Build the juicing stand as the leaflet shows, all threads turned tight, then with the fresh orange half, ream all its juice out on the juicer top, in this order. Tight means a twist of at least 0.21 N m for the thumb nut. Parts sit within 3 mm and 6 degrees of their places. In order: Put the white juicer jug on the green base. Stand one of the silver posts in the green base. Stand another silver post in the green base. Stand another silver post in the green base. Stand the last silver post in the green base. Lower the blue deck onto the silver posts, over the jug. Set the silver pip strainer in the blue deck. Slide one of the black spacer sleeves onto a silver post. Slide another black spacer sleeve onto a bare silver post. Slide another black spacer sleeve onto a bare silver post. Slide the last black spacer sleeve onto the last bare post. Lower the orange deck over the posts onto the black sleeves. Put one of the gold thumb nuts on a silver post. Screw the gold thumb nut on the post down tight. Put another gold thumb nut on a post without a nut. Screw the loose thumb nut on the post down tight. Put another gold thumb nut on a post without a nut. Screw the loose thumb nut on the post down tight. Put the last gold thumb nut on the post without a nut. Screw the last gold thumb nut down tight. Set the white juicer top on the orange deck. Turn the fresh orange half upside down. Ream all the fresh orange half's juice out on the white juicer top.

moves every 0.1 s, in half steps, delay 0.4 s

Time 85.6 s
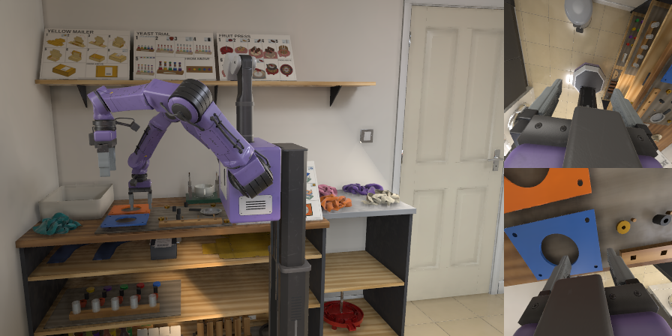C510 R370624672500600500599500517070e421510640 L386558541500600500482500598094e458503498

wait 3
R502522501501498498500
R502546501
R502562501
R502564501
R500558500
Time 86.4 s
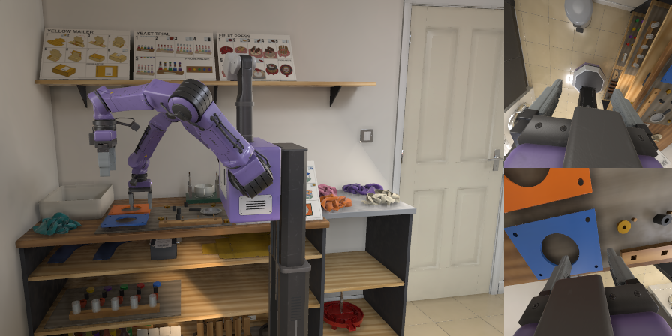C510 R370624672499600500599501517070e421510640 L386558541500600500482500598094e458503498

R500550500
R500530500500500500500
R500514500
hold
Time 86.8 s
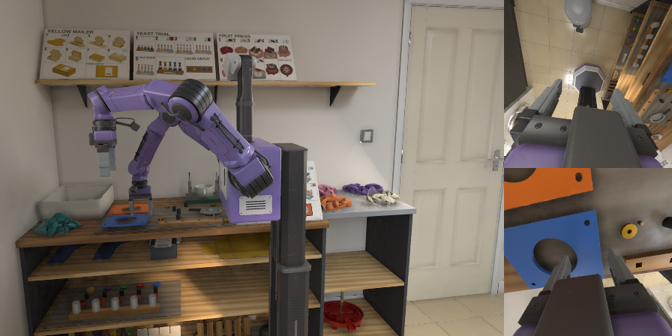C510 R370633672500600500598500518070e417515642 L386558541500600500482500598094e458503498

hold
hold
R502500501500500500460
R500500500500500500460
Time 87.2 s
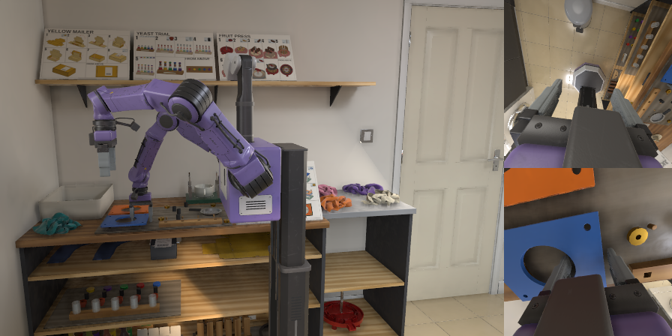C510 R370640672501600500598499518070e414519643 L386558541500600500482500598094e458503498

R500500500500500500460
R500500500500500500490
R502486501500500500490
R503464503500500500490
R513442521
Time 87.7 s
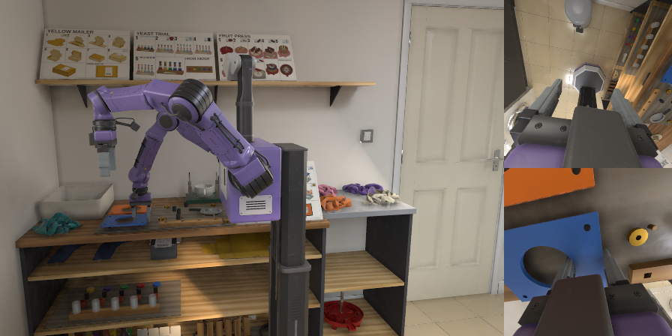C510 R371640672501600500598499518051e414519643 L386558541500600500482500598094e458503498

R533432551
R554434579
R564440596
R568446602
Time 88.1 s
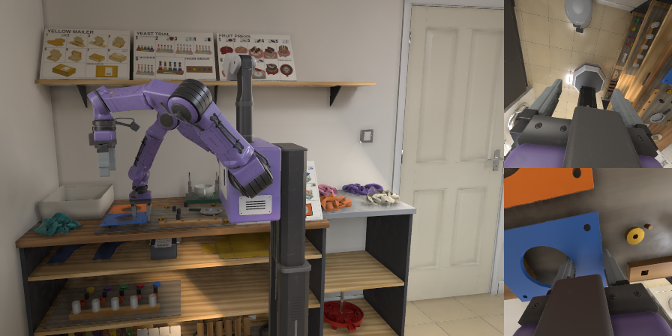C510 R371637672501600500598499518051e415518643 L386558541500600500482500598094e458503498

R569448605
R570448603
R570448603e540474545
R569446605e539478542
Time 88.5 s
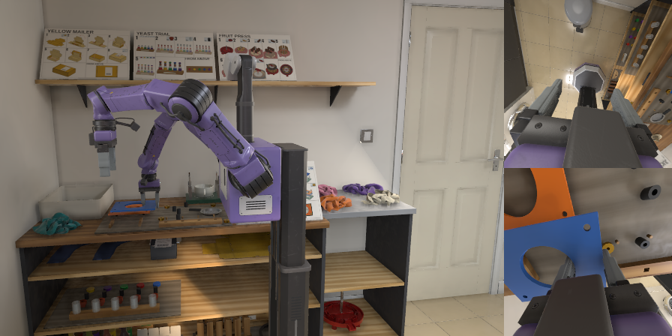C510 R380625686500600500598500518051e422509648 L386558541500600500482500598094e458503498

R568448606e538482544
R566448606e539486547
R569450605e539490547
R569452605e538494548
